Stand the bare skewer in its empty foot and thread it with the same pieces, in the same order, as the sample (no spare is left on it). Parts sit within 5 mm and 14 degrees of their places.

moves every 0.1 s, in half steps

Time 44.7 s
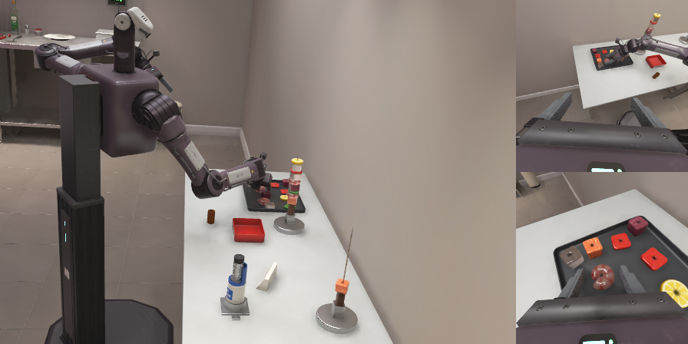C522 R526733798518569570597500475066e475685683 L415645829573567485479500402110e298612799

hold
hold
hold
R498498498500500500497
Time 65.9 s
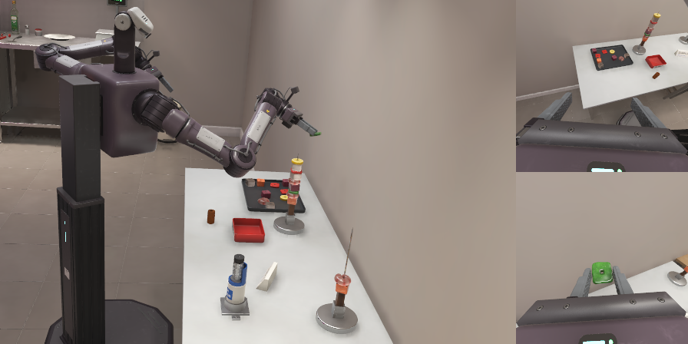C522 R568646735584544468474481405039e500658675 L415646829573567485479500402110e298612799

R512422422492490494500
R512428416492492496500
R510436410494492496500
R509444406494494498500
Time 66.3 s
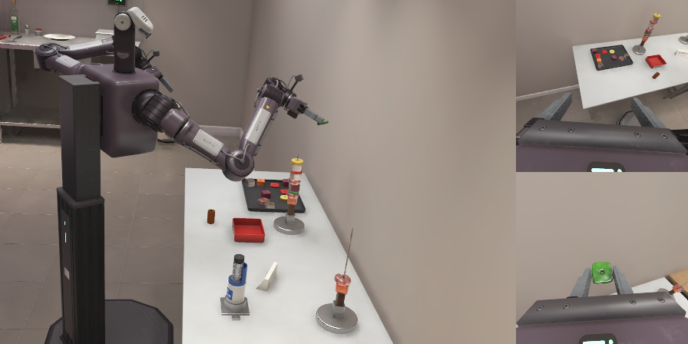C522 R571629718588539472480476405039e498660666 L415645829573567485479500402110e298612799

R507452402496496498500
R503462400498496500500
R501470396
R501478394
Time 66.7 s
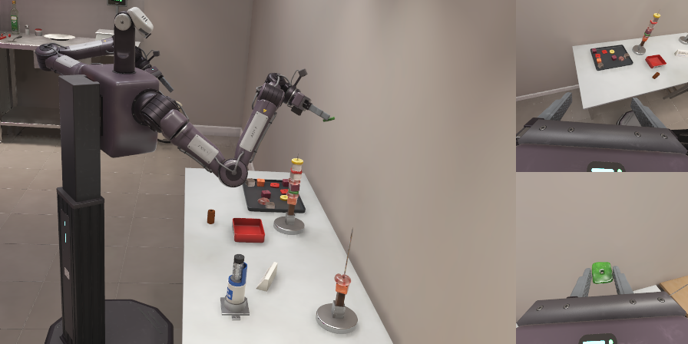C522 R573619693589538475484474405039e495665662 L415645828573567485479500402110e298612799

R499486392502502502500
R497494390504502504500
R497500390504502504500
R495508392506504504500
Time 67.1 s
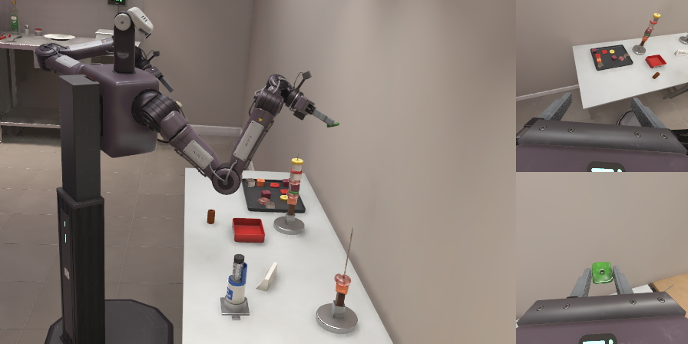C522 R573618670588541475484475404039e491670664 L415645828573567485479500402110e299612799

R493512392506506506500
R493518394508506506500
R491522393508506506500
R491528393508506506500
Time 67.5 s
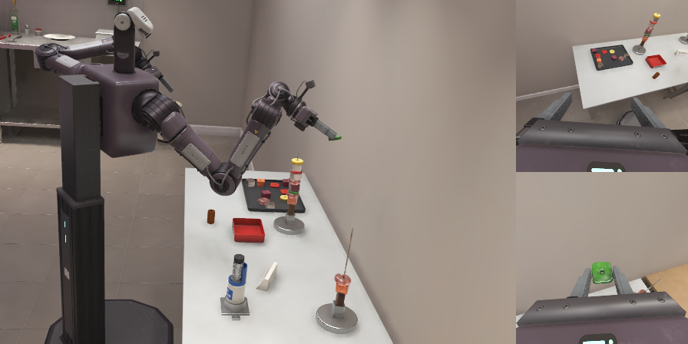C522 R572621649585546475482480404039e490672668 L415645828573567485479500402110e299612799

R491530393510508506500
R489534397510508508500
R489538399510508508500
R489540399512510509500
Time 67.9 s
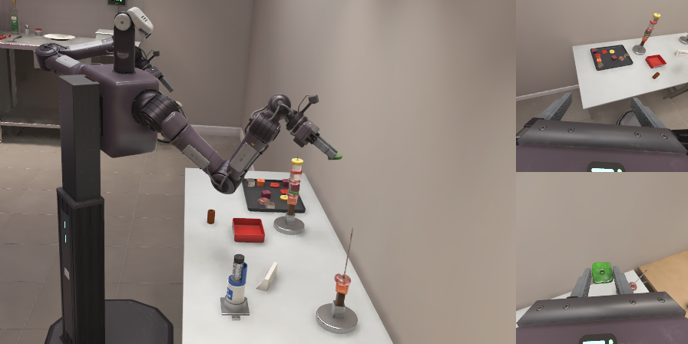C522 R570630624581553474478486403039e491670667 L415645828573567485479500402110e299612799

R489544399512510509500
R489548401512510509500
R489550403512510509500
R491552405511510511500e493488442
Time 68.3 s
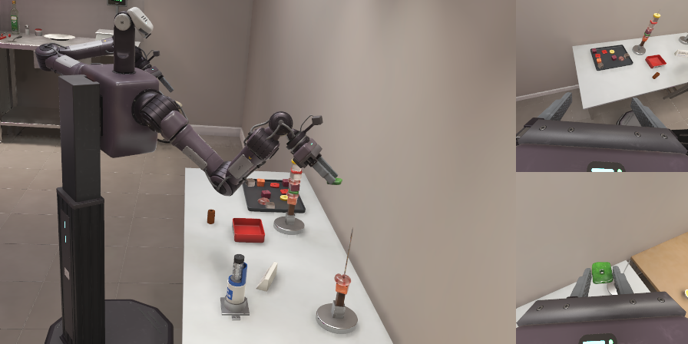C522 R569639604576560474473492404039e491668659 L415645828573567485479500402110e299612799

R492554410511510511500e487488433
R494552418512510509500
R495548430510508506500
R500536452506506504500
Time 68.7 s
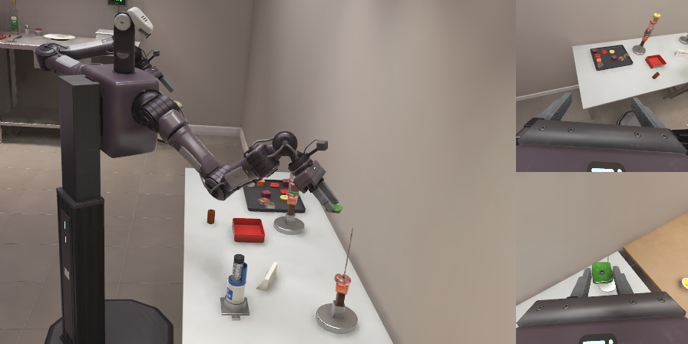C522 R568651585569568475466499406039e488667645 L415645828573567485479500402110e299612799

R503522474504504502500
R502510490
hold
hold
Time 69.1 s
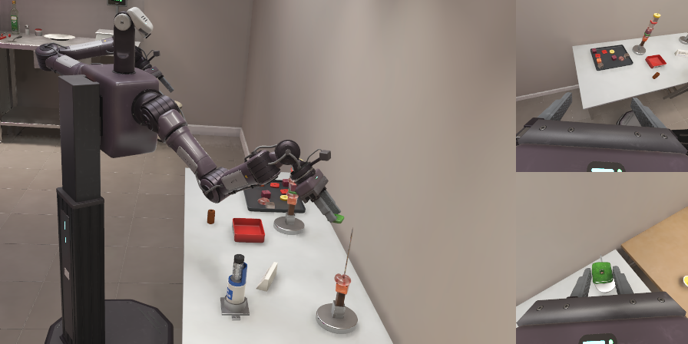C522 R569656580567570475464501407039e485667642 L415645828573567485479500402110e299612799

hold
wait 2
R496496502
R496496504
hold
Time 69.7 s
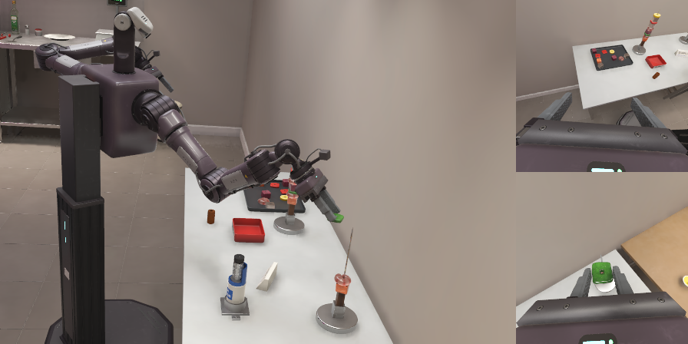C522 R569656580567569475464501407039e485667642 L415645828573567485479500402110e299612799

hold
hold
R508498494
R520498491
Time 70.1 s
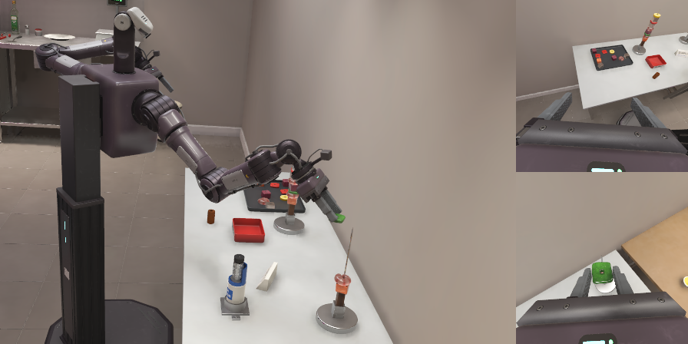C522 R571656580567569475464501407039e485667641 L415645828573567485479500402110e299612799

R531498487
R537500486
R533500488
R525500489
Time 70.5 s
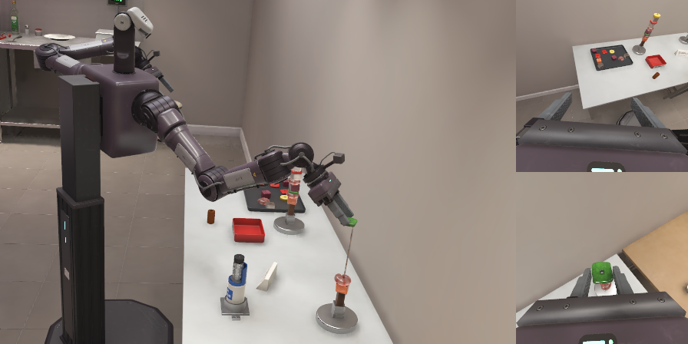C522 R579657577567570475464501407039e484663635 L415645828573567485479500402110e299612799

R514500493
R506500496
R502502500e495496490
R498508500e491500488
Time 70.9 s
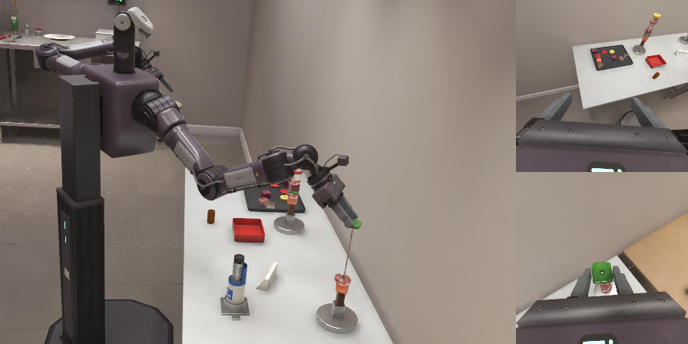C522 R581658576567570475464501407039e483661632 L415645828573567485479500402110e299612799

R496512500
R496512500
R498506500
hold
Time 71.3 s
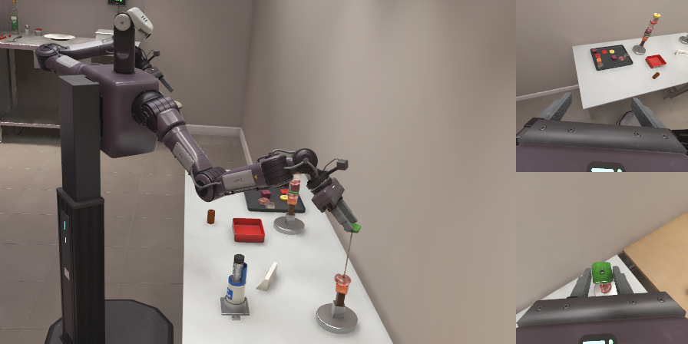C522 R581660576567569475464501407039e482662631 L415645828573567485479500402110e299612799

R496498502
hold
R496500500
R498512500
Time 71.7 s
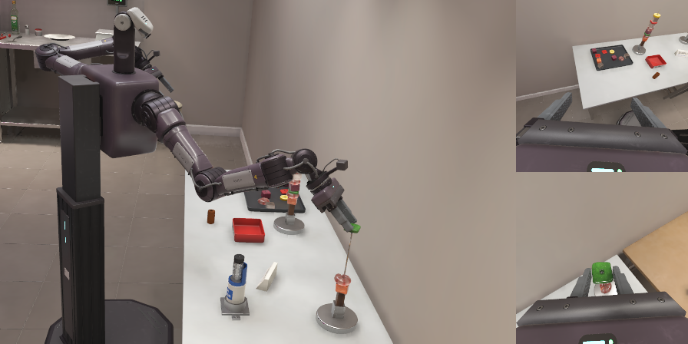C522 R581661576567569475464501407039e481662631 L415645828573567485479500402110e299612799

R498530500
R496552500
R496568500
R498578502
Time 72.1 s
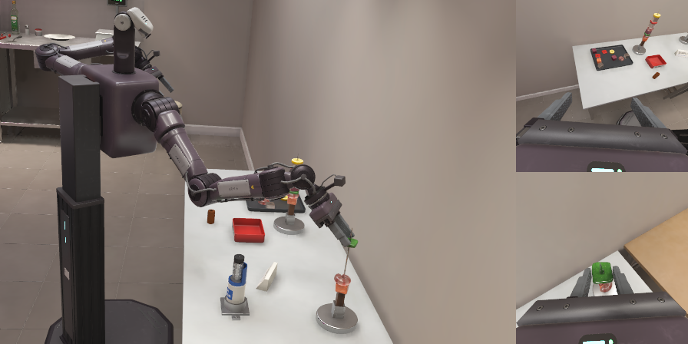C522 R581672576567570475464501407039e477667631 L415645828573567485479500402110e299612799

R498580502
R496580500
R496576500
R496562500
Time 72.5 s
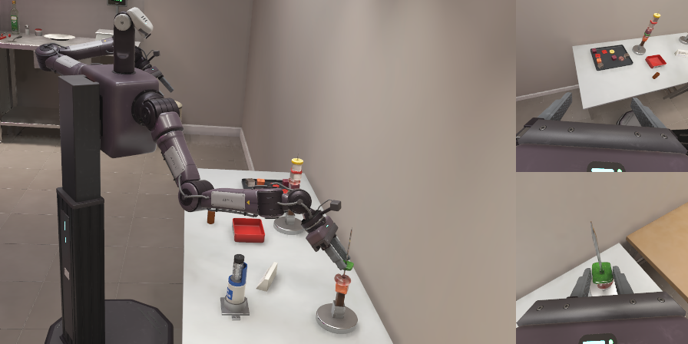C522 R581691576567570475464501407039e470673630 L415645828573567485479500402110e299612799

R498544500
R498526502
R496512502
hold
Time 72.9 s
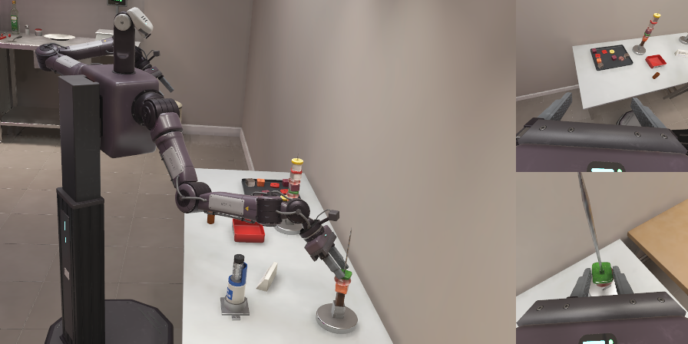C522 R581697576567569475464501407039e468674630 L415645828573567485479500402110e299612799

hold
hold
R498496500500500500509
hold
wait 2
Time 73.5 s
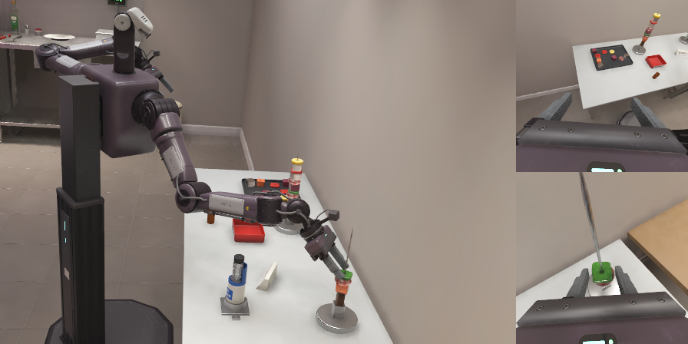C522 R581697576567570475464501407048e468674630 L415645828573567485479500402110e299612799

hold
hold
R488496503
R473490511
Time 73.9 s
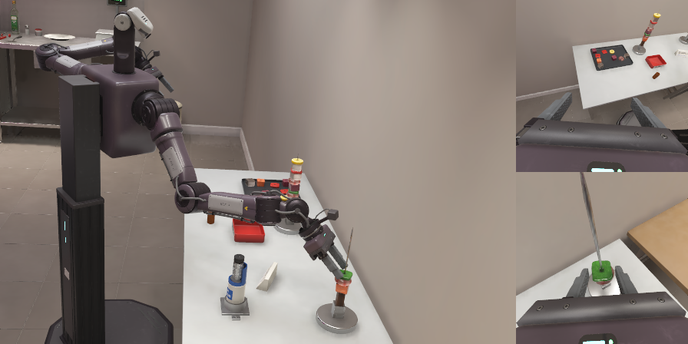C522 R579697577567570475464501407048e467675631 L415645828573567485479500402110e299612799

R453482522
R434472535
R431474557500498500500
R442482581500494500500
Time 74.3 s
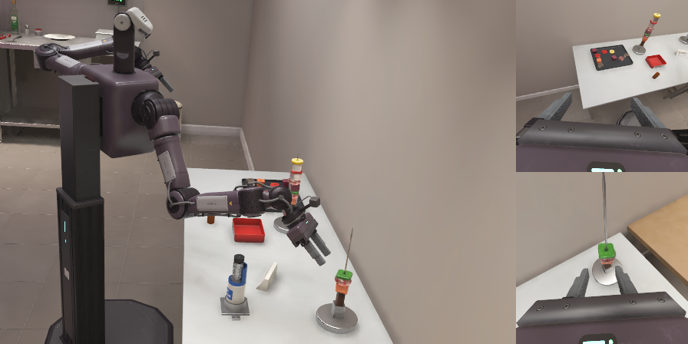C522 R566692587568569475465500406048e460683636 L415645828573567485480500402110e299612799

R453490598500492500500e479542565
R461494602500492500500e482538571
R465498604502492500500e483532569
R465498606502490500500e481528567
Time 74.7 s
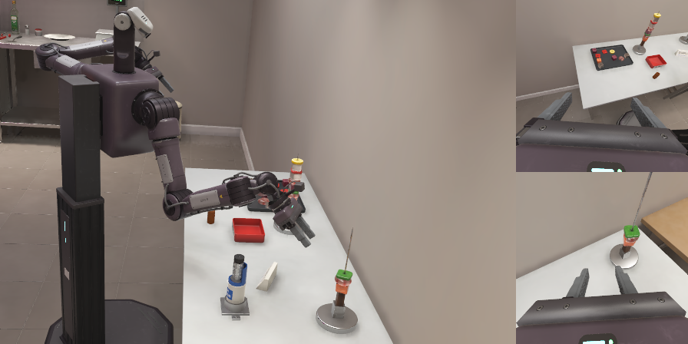C522 R558691609569569479471501404048e455691651 L415646828573567485480500402110e299612799

R467500606500490500500e479526567
R469502607500490500500e473522563
R471502609502490500500
R471502609502490500500
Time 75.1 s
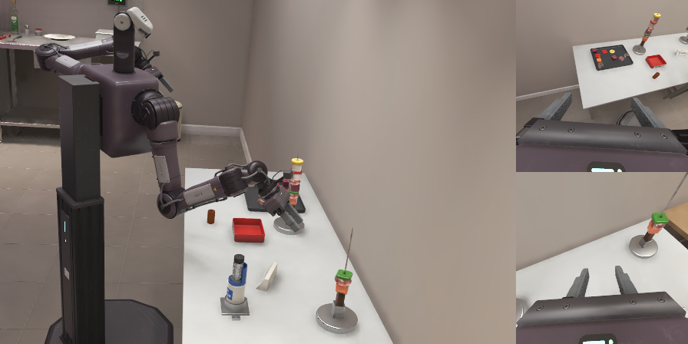C522 R551691633571569484478501403048e448696664 L415645828573567485480500402110e299612799

R471504607500490500500
R473504605500490500500
R473504607500488500500
R475506607502488500500
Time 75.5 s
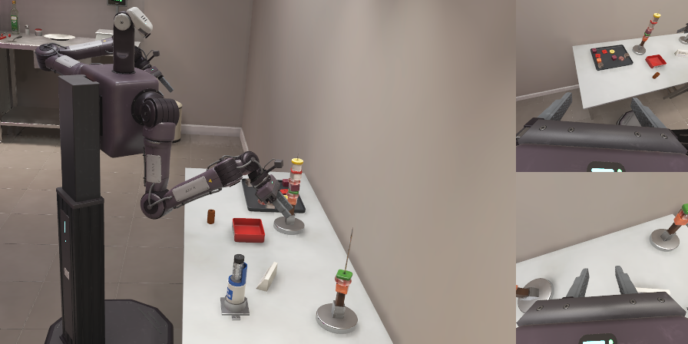C522 R545692657572569489485500401048e435697662 L415645828573567485479500402110e299612799

R477506605502488500500
R477508607500488500500
R477508607500488500500
R475510605502488500500
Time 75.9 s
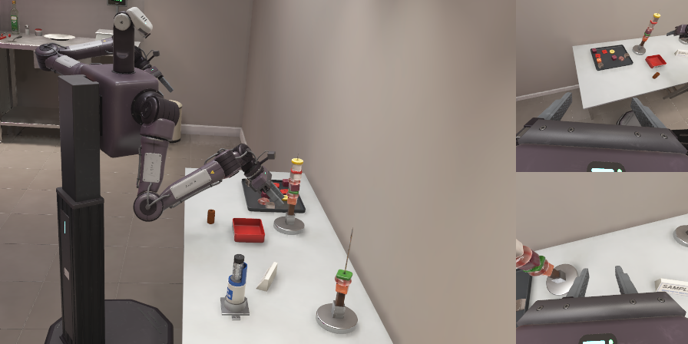C522 R540693680572569495494500400048e432692643 L415645828573567485479500402110e299612799

R477510607502488500500
R479510607500486500500
R479510607500486500500
R479510607500486500500
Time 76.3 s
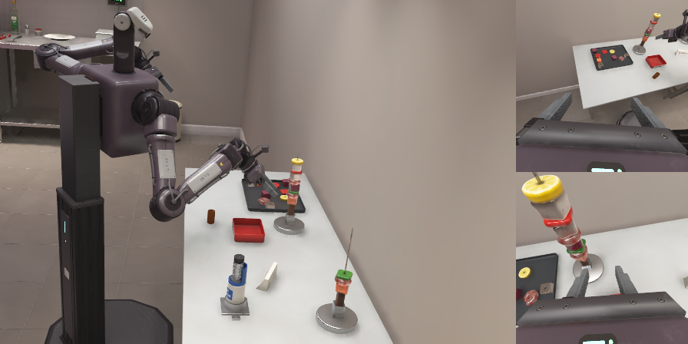C522 R535696704572569502503500400048e448683631 L415645829573567485480500402110e299612799

R481510607502488500500
R481512607502488500500
R481514605500486500500
R483514607500484500500
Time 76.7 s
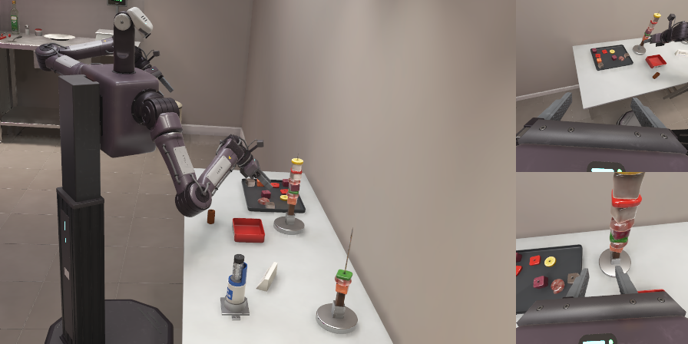C522 R531699728572569509512500401048e467680637 L415646829573567485480500402110e299612799

R483514609500484502500
R485516609502484502500
R485518609502486502500
R487522607500486500500
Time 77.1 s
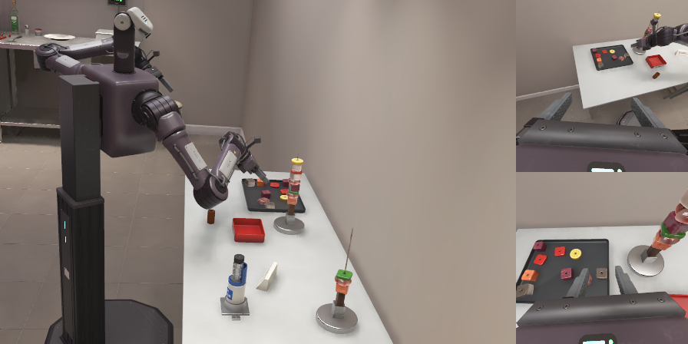C522 R528703749570570515521500402048e479679654 L415646829573567485480500402110e299612799

R489526608500484500500
R493530604502484502500
R495536594502486502500e523486567
R500540578502488502500
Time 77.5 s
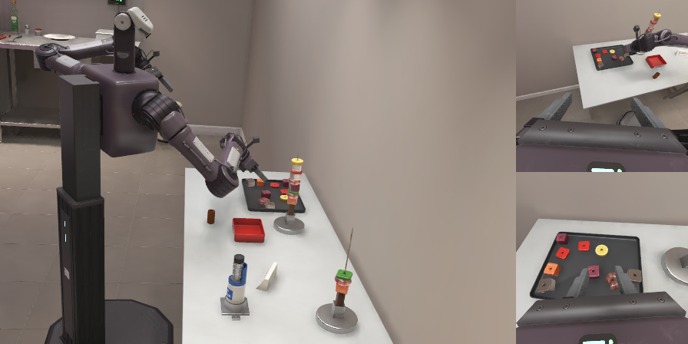C522 R526711774568570522532499405048e487675670 L415646829573567485480500402110e298612799

R503538552502490500500
R507528526
R506516508
hold
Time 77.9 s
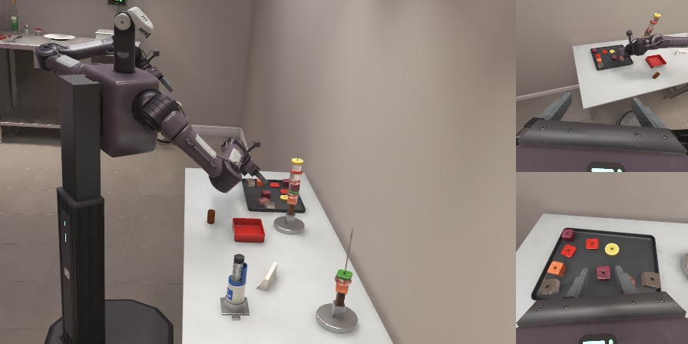C522 R528717780567570525535500406048e489673676 L415646829573567485479500402110e298612799

hold
hold
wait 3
R500500496
R500500494
